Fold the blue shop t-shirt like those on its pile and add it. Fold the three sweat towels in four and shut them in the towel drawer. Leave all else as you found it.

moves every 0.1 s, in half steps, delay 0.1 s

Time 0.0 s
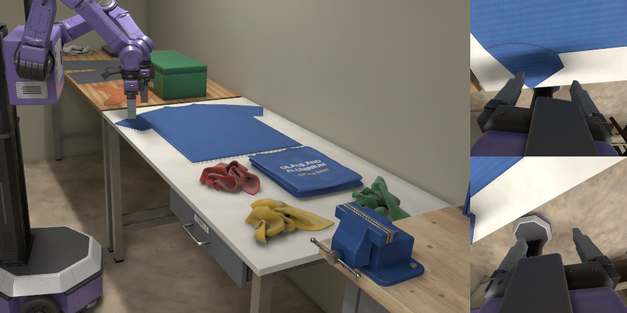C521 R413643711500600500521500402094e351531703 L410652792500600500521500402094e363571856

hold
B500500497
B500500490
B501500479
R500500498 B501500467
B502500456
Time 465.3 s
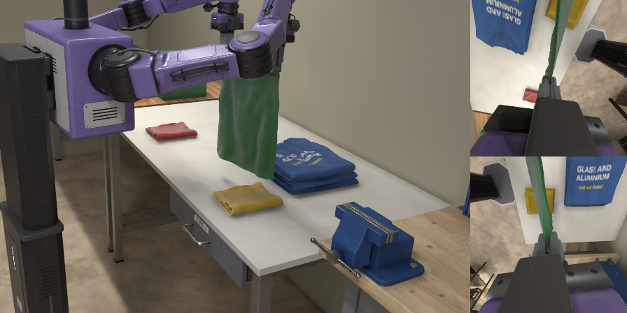C521 R531579627500600500581500559012e511554551 L496579674500600500420500440003e420551698

hold
hold
hold
hold
hold
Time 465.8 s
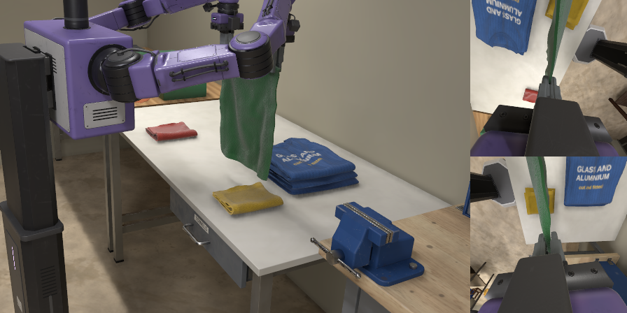C521 R531579627500600500581500559012e511554551 L496579674500600500420500440003e420551698

hold
hold
hold
hold
hold
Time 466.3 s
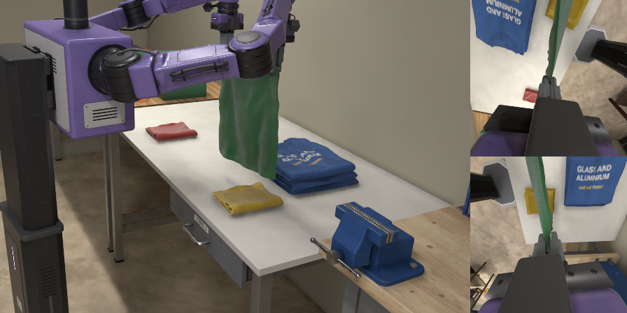C521 R531579627500600500581500559012e511554551 L496579674500600500420500440003e420551698

hold
hold
hold
hold
hold
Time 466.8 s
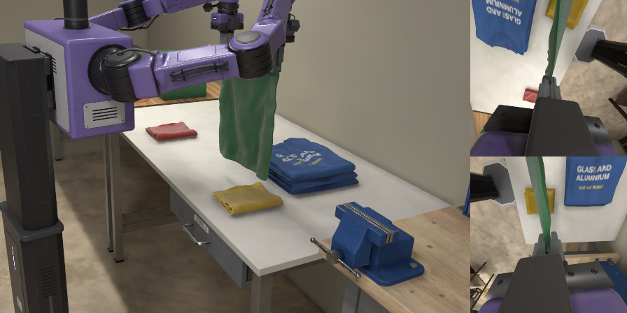C521 R531579627500600500581500559012e511554551 L496579674500600500420500440003e420551698

hold
hold
hold
hold
hold
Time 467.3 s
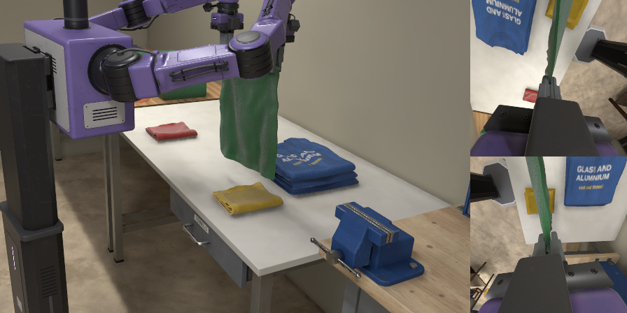C521 R531579627500600500581500559012e511554551 L496579674500600500420500440003e420551698

hold
hold
hold
hold
hold
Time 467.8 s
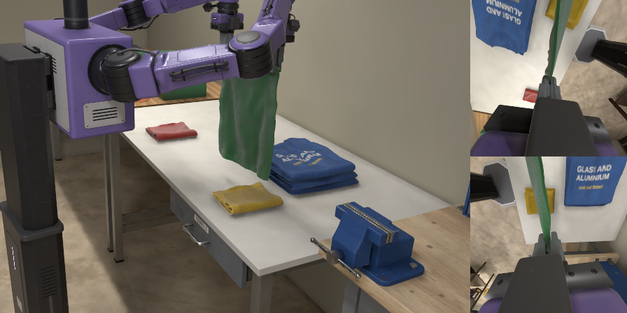C521 R531579627500600500581500559012e511554551 L496579674500600500420500440003e420551698

hold
hold
hold
hold
hold
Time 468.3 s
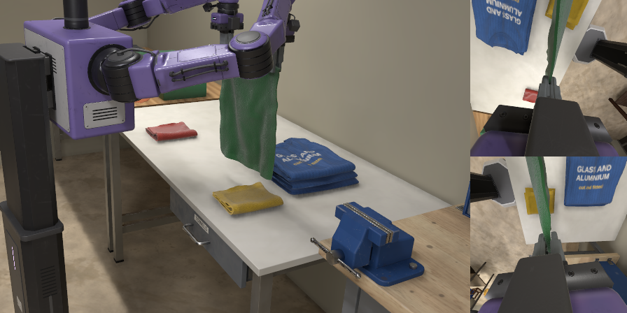C521 R531579627500600500581500559012e511554551 L496579674500600500420500440003e420551698

hold
hold
hold
hold
hold
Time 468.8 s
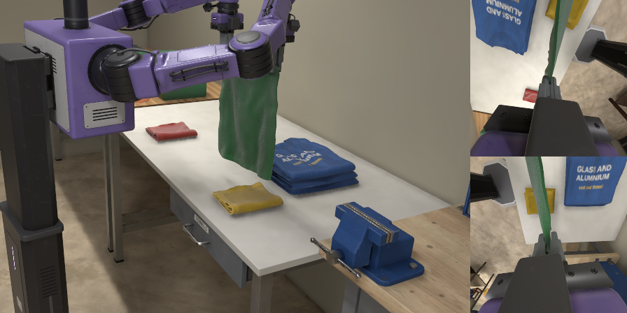C521 R531579627500600500581500559012e511554551 L496579674500600500420500440003e420551698

hold
hold
hold
hold
hold
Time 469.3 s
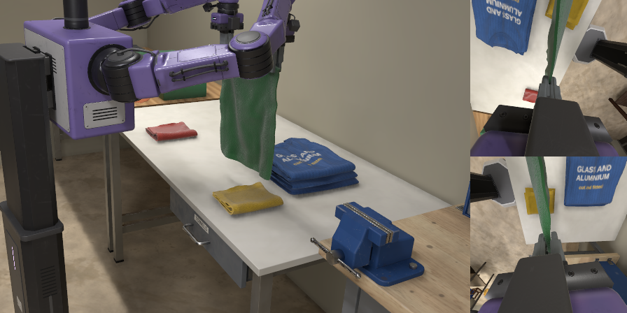C521 R531579627500600500581500559012e511554551 L496579674500600500420500440003e420551698

hold
hold
hold
hold
hold
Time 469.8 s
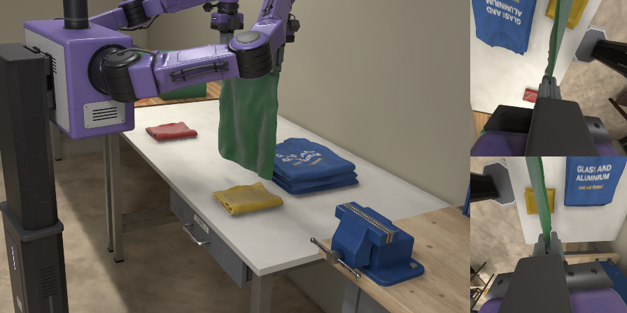C521 R531579627500600500581500559012e511554551 L496579674500600500420500440003e420551698

hold
hold
hold
hold
R490500504 L492500506
R478500509500502500500 L485500513500502500500
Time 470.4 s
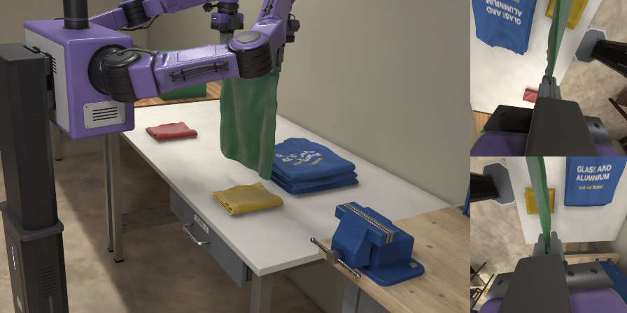C521 R531579627500600500581500559012e511554551 L496579674500600500420500440003e420551698

R465500516500504500500 L473500523500504500500
R455502520500506500500 L467502530500504500500
R449502522500506500500 L461504532500506500500
R447504523500506500500 L461504532
R449506520500506500500 L461506532500506502500e467512532
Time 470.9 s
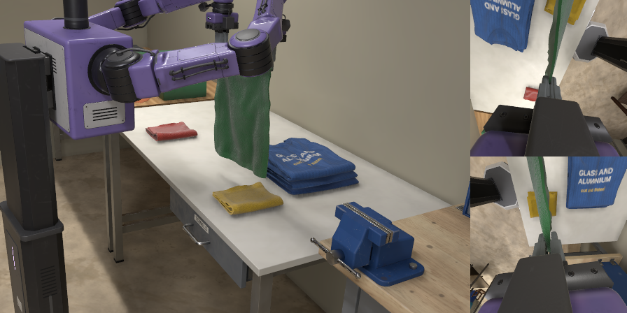C521 R523580630500600500582500557012e511552552 L490580679500600500418500443003e414552704

R451508520 L461506530500506502500
R453508520500506500500e501502514 L461508530500506500500
R451508522500506500500 L461510530500506500500
R451508522500506500500 L459510530500506500500
R451510522500506500500 L459510528500506500500
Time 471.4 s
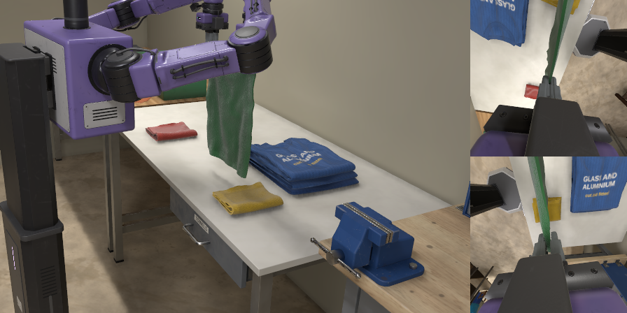C521 R513581635500600500585500553012e511551555 L483581686500600500416500446003e406555711

R453512520 L459510528500506500500
R455512520500506502500 L461512526500506502500
R455512520 L461512526500506502500e463516522
R457512520500506500500 L461512526e461520522
R455512520 L459512528500506500500
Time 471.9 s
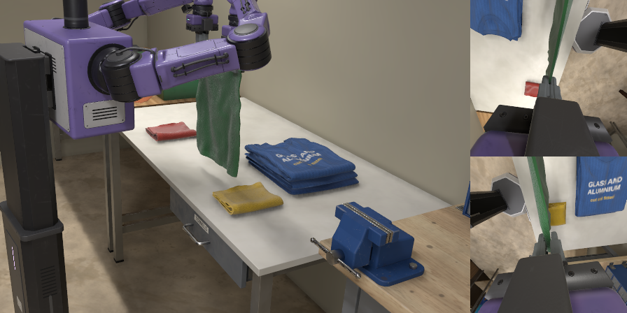C521 R503584639500600500587500550012e510550558 L474584691500600500413500450003e398557716

R457512520500506500500 L459514528
R455514520e499506522 L459516526500504500500
R457516520 L459516524
R459520520 L459518524
R461522520 L459522522
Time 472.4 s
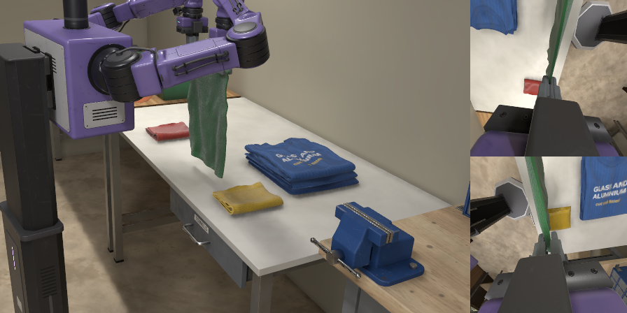C521 R494587643500600500588500547012e510551563 L466587697501600500412500452003e389561720

R461524520 L457524522
R461524518 L457524522
R467522516 L463520520
R475516511 L473516513
R486510507 L484510509e488510503
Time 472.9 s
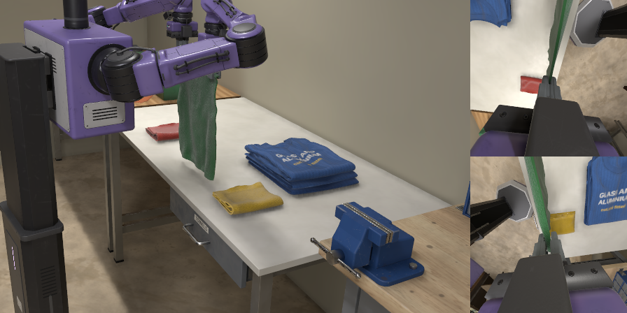C521 R486592647500600500588500547012e509552568 L457592701501600500412500452003e380564722

Le494512502
hold
hold
hold
hold
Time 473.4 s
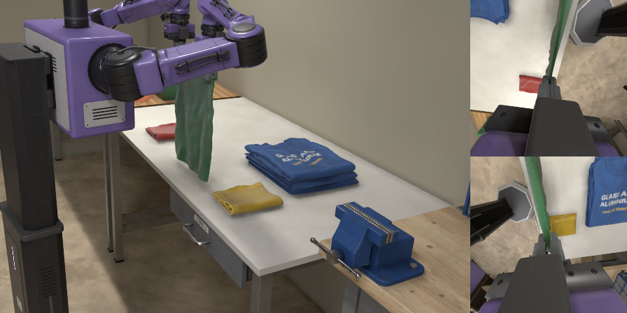C521 R485593648500600500588500547012e509552568 L456593702500600500412500452003e379565722

hold
hold
hold
R504512498e502514500 L502512500
R508526500e504524502 L504526502
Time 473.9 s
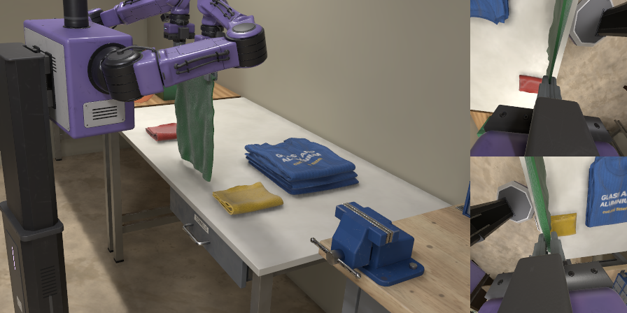C521 R485593648500600500588500547012e509552568 L456593702500600500412500452003e379566722

R512542501500500498500e506532502 L510542506
R520550505e508536498 L516548509502502500500
R526552509 L525552513
R535552514 L531552517
R541548518 L537550520
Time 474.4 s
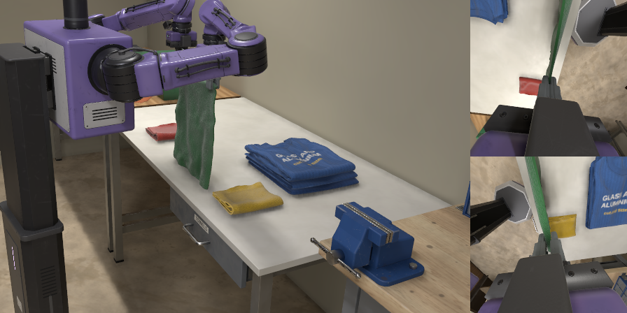C521 R488601649500600500588500547012e510559569 L459601703500600500412500453003e382572722

R545548520 L541548524500500500500
R545546520 L543548524
R543548520e501542512 L541548524
R543548520e499538514 L539548522
R541550518e499538514 L539548522
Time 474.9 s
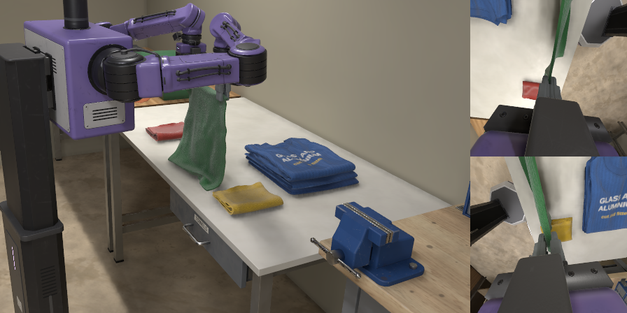C521 R496610653500600500588500547012e510564571 L467610707500600500412500453003e387576721

R543550518e499534512 L539548522
R541548518e497534512 L539548522e519520489
R543550518 L539550522e529534483
R543548518 L539548522
R543548518 L539548522
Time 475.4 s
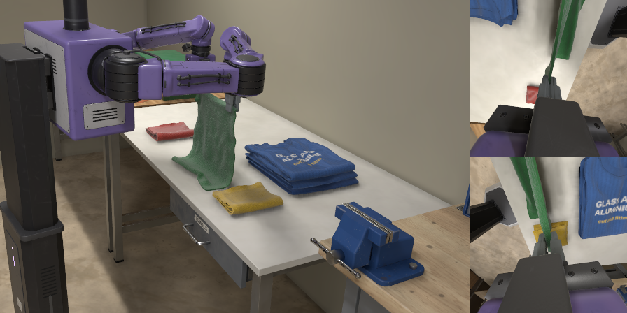C521 R504621658500600500588500547012e509573575 L475621712500600500412500453003e394584717

R543546520 L541546522
R545546520 L541544522
R547542520e489526523 L543542524
R547542522e485530525 L543542524
R549542522 L545542526e544518468
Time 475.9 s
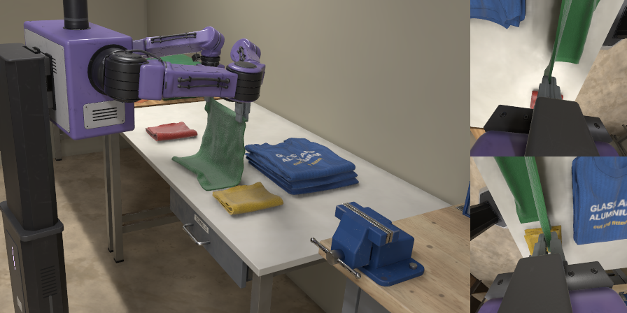C521 R513631663500600500588500547012e507578579 L484631717500600500412500453003e402588712

R549542522 L547540526
R549540522 L545540526
R543532518 L539532522
R533522512 L529524517
R520512505 L518512509
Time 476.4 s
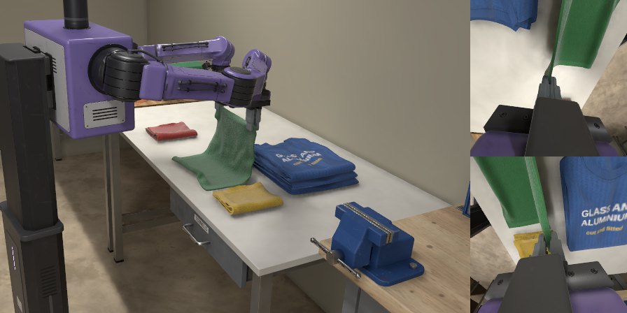C521 R522639668500600500588500547012e503582586 L493639721500600500412499453003e411589706

L508504506
hold
hold
hold
hold
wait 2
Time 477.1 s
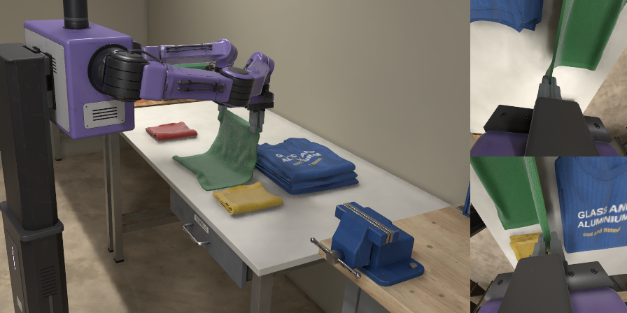C521 R523640668500600500588500547012e503582587 L495640722500600500412500453003e412589705

R508500502 L504498504
R514500505 L510498508
R522498509 L519498511
R529498513 L525498515
R533498512 L529498517
R533498514 L531498517
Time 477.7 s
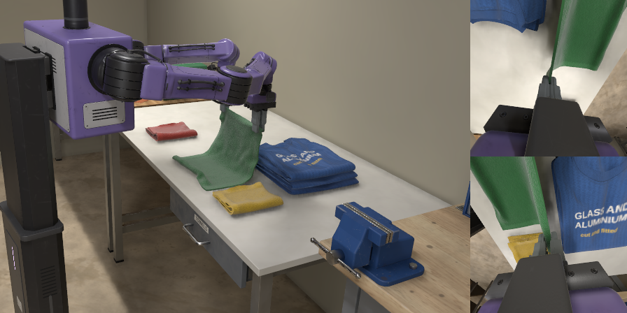C521 R527640670500600500588500547012e501581591 L498640724500600500412500453003e418586701

R535498514 L531498517
R533498512 L529496517
R529498511 L523496515
R520498507 Le553458429
R514498501
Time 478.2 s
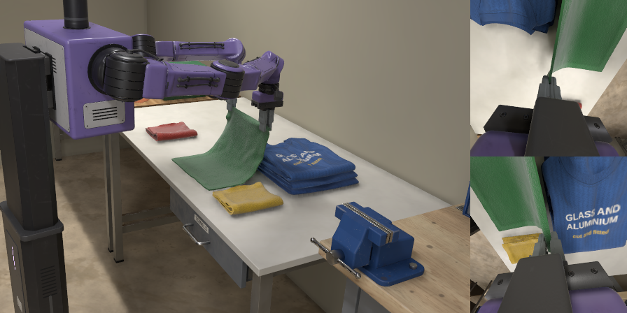C521 R532640674500600500588500547012e495579599 L503640727500600500412500453003e429578688

Le517484473
hold
hold
R504500498498498500500
hold
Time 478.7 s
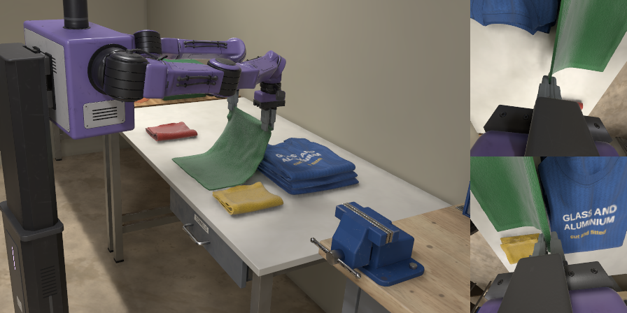C521 R533640674500600500588500547012e494579600 L504639727500600500412500453003e431576685

hold
hold
hold
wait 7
Le500502498
Le502502498
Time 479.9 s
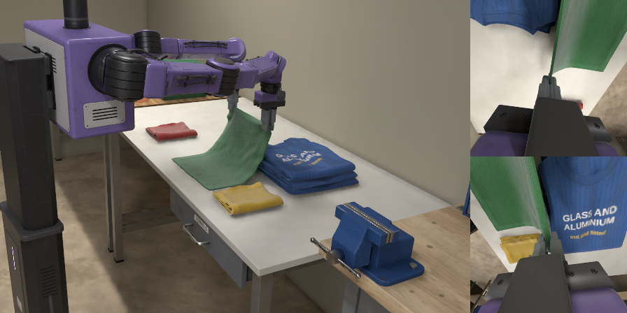C521 R533640674500600500588500548012e494579600 L504639727500600500412500453003e431576685

Le500512500
Le498512502
Le496512502
Le498512502
Le498512502
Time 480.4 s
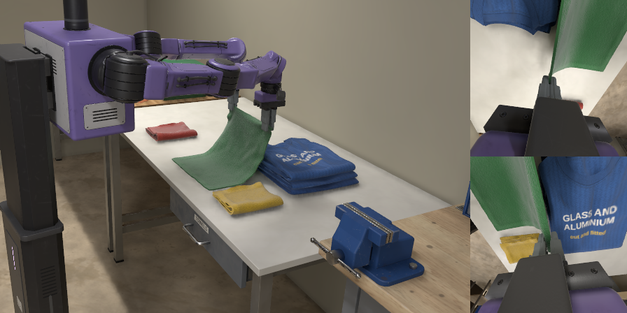C521 R533640674500600500588500548012e494579600 L504639727500600500412500453003e431576685

Le498512500
Le498512502
Le496514502
Le496514502
Le496514504
Le496514504
R502500496 L500500500e492502506
R496500492500502498500 L498502496e468506548
R489502488 L488504495502500498500
